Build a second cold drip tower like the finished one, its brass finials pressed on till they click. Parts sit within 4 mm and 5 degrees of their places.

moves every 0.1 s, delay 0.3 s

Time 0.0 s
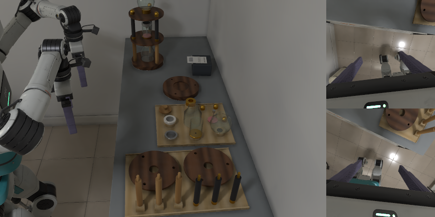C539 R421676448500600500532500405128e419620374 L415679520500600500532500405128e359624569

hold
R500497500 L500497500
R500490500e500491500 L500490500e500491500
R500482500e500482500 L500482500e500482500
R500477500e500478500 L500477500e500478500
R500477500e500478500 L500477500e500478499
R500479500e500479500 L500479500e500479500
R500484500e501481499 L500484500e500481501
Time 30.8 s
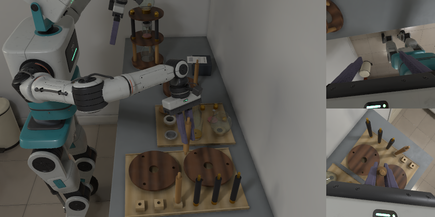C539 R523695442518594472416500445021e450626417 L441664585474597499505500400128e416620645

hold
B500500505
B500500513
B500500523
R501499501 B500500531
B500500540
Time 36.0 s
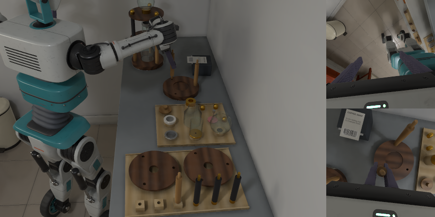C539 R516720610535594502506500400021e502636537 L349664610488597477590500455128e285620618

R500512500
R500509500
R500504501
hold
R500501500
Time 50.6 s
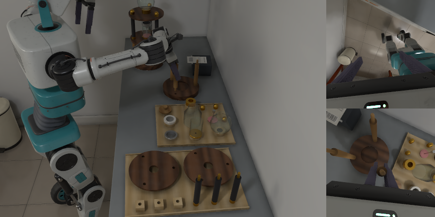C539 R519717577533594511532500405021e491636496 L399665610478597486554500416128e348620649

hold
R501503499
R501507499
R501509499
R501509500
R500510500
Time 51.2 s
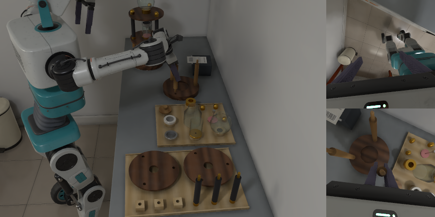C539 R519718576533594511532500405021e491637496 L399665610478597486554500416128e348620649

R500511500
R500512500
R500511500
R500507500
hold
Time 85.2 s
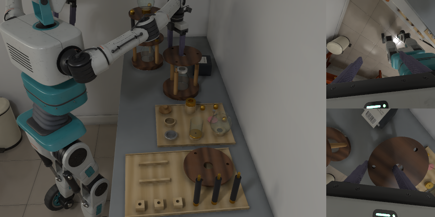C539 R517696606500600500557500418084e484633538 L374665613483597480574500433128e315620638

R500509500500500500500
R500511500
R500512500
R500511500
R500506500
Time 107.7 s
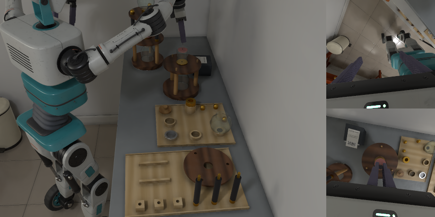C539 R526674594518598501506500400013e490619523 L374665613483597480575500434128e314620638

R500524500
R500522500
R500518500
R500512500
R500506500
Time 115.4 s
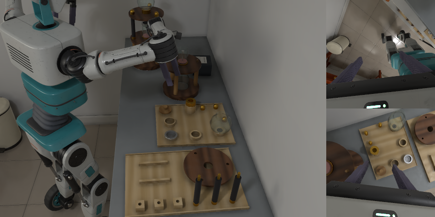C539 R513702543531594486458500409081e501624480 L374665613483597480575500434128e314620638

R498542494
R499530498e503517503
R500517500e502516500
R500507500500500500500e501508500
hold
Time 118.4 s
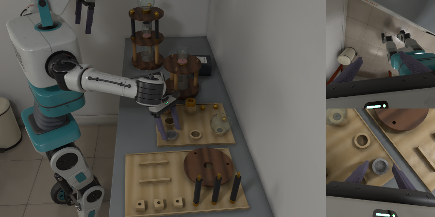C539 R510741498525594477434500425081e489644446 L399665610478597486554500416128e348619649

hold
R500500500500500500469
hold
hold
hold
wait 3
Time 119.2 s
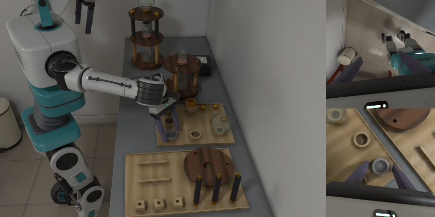C539 R510743498525594477434500425081e489645447 L399665610478597486555500416128e348619649

hold
R500498500
R499491500
R500481500
R501468504
R502459509500499500500
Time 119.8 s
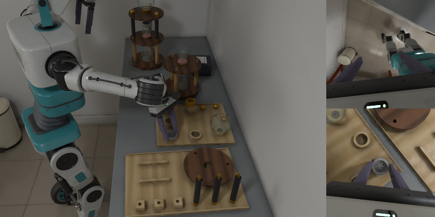C539 R510742498525594477434500425058e489645447 L399665610478597486554500416128e348619649

R503462519499493500500e502482508
R505469529499486500500
R508472539500483500500
R509471545500482500500
R509469547500482499500
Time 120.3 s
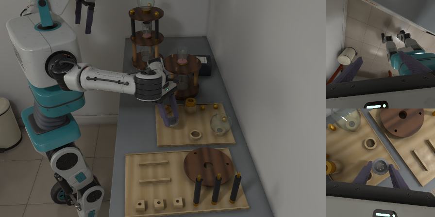C539 R511724504527594479439500420058e488639446 L399664610478597486554500416128e348619649

R509469547500481499500
R509469547501481500500
R508470547501482500500
R508470547501482500500e499485530
R508469547500481500500
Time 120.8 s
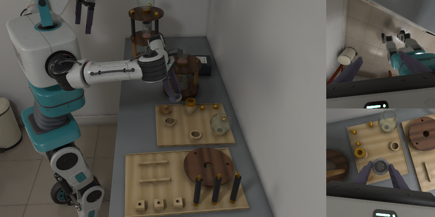C539 R515710526533594488467499406058e492631461 L399665610478597486554500416128e348619649

R508468547500481500500
R508469547501482499500
R508470547501482499500
R508470547501481499500
R508469547501481500500
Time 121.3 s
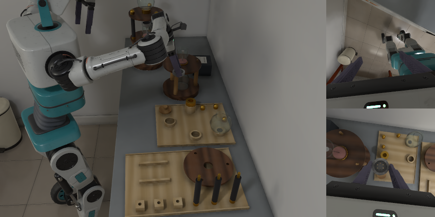C539 R520691555534594501505499400058e491624478 L399665610478597486554500416128e348620649

R508470546500482500500
R506475541500482499500
R505481535501482499500
R506494530501486499500
R506508527501492499500
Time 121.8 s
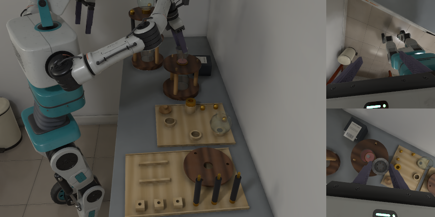C539 R524675581530594513539500408058e486621498 L399665610478597486554500416128e348620649

R503517518
R501518507500499499500
R501511501
hold
hold
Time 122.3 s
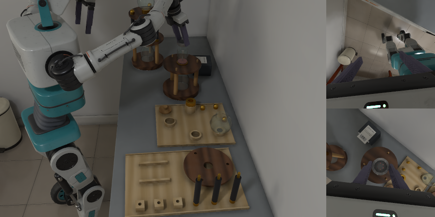C539 R526676594529594519555500416058e482624511 L399665610478597486554500416128e348620649

hold
R500503499
R501507499
R501508500
R500507500
R500507500
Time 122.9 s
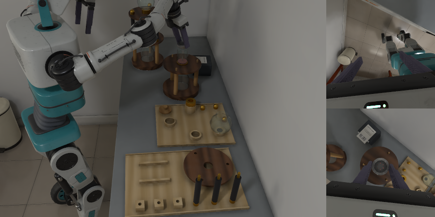C539 R526679594529594519555500417058e482625511 L399665610478597486554500416128e348620649

R500507500
R500504500
hold
hold
R500501500500500501513
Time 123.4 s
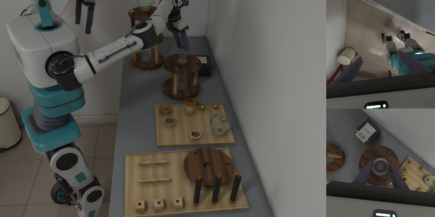C539 R526683594529594519555500417058e483627511 L399665610478597486555500416128e348620649

hold
hold
hold
R500501500
hold
R500495500
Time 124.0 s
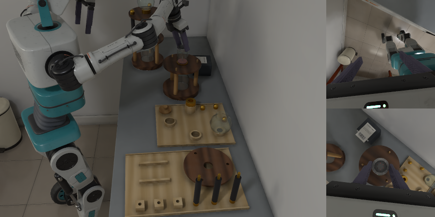C539 R526683594528594519555500417063e483627511 L399665610478597486554500416128e348620649

R500487500
R501477498
R503468493500501500500
R508475482500505500500
R514494467500511500500
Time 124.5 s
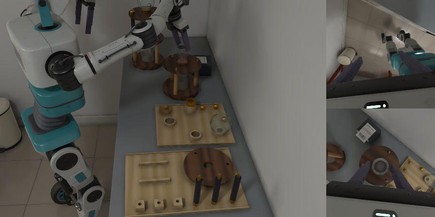C539 R526681594528594519555500417071e483626511 L399665610478597486555500416128e348620649

R520510456500516500473
R522515451500517500500
R521515450500516500500e512500463
R521515450499516500500
R521515451499516500500
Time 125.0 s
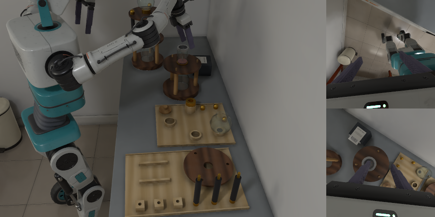C539 R532673581531594515542500409071e486622502 L399665610478597486555500416128e348620649

R521515451500516501500
R521515450500517501500
R521515450499517500500
R521515450499516500500
R521515450500516500500
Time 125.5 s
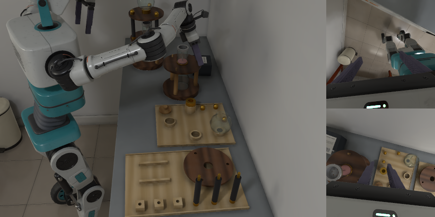C539 R544682554534594505512500401044e491624482 L399665610478597486555500416128e348619649

R521515450500516500500
R521515451499516500500
R520514452499516500500
R519513454500516500500e498504485
R515511462500513500500
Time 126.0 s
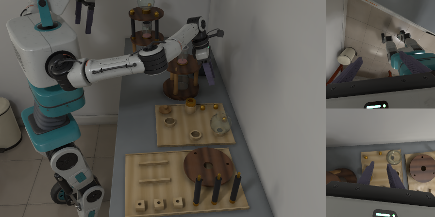C539 R556690526533594494481500402044e492629467 L399665610478597486555500416128e348620649

R511508474500508499500
R506505485499505500500
R502502494
R500500500500500500500
hold
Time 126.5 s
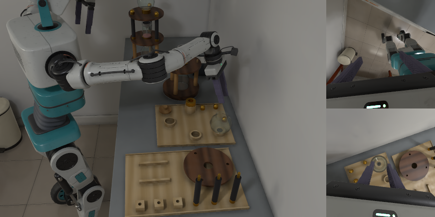C539 R565697504531594486457500410044e492632460 L399665610478597486555500416128e348620649

hold
B500500497
B500500487
B500500472
R501500498 B500500458
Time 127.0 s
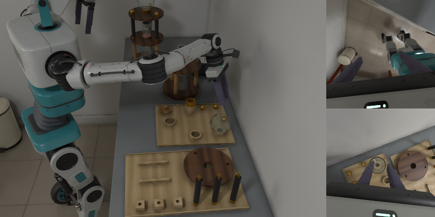C539 R566697503530594485455500411044e492632460 L399665610478597486555500416128e348620649

L501500499 B500500447
R500500498 B500500438
B500500431
B500500428
B500500429
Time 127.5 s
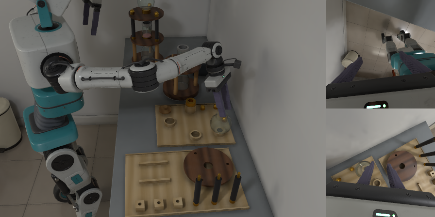C539 R562697479528594481445500417044e484632446 L410665606477597488544500410128e364620651

B500500433
L500500500 B500500439
B500500448
R500500501 B500500460
B500500474
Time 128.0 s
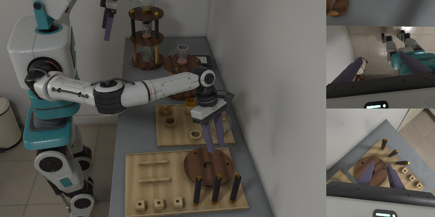C539 R545697431522594475425500434044e460632420 L432665593474596495519500402128e399619649

R500500502 B500500488
R501500502 L499500502
hold
L500500500
hold
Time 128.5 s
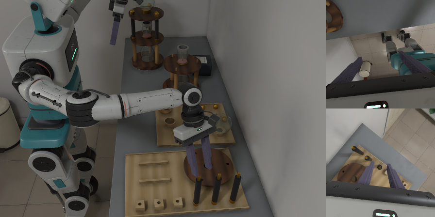C539 R531697409519594472417500445044e446632409 L441665585474596499505500400128e416619645

hold
hold
hold
R500509500
R500518500
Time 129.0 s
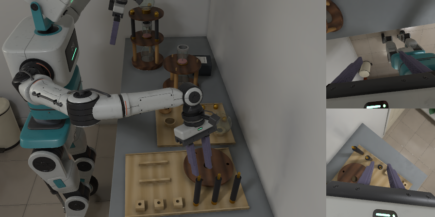C539 R532697409519594472417500445044e447632409 L441665585474597498506500400128e416620645

R499528499
R499535499
R499539499
R500538499
R500537500
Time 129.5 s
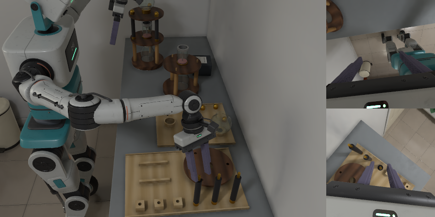C539 R532706409518594472417500445044e447635409 L441665585474597498506500400128e416620645

R500534500499500499500
R500527500
R499519500
R500510500
hold
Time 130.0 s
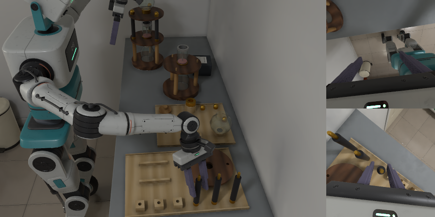C539 R532726409519594471417500445044e449643409 L441665585474597498505500400128e416620645

R500500500
R500500500500500500470
hold
hold
hold
hold
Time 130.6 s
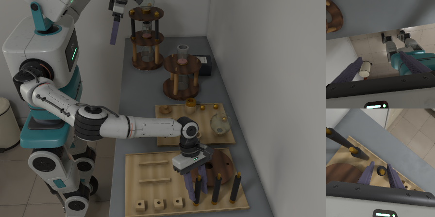C539 R532730409519594471417500445044e449646410 L441665585474597498506500400128e416620645

hold
R500498500500500500492
R500491500
R500482500
R500471500
R500460500
R499452500
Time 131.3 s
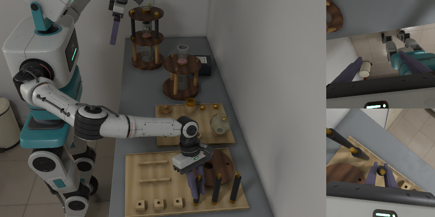C539 R532729409519594471417500445021e449645410 L441665585474597498506500400128e416620645

R499447500e496476500
R500445500
R500446500500499501500
R498453500500496501500
R496460500500491500500
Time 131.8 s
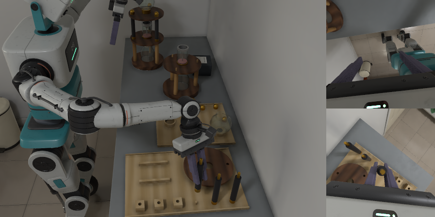C539 R531706409519594471417500445021e446636408 L441665585474597498506500400128e416620645

R494471498500487500500
R493480498500485500500
R494489499500488500500
R496494499500492500500
hold
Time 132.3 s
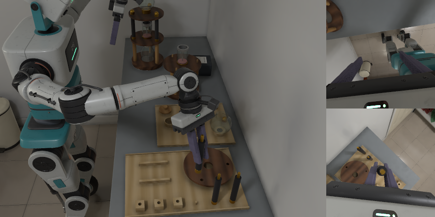C539 R530682409522594474424500435021e443627407 L441665585474597498505500400128e416620645

R500499501
hold
hold
hold
hold
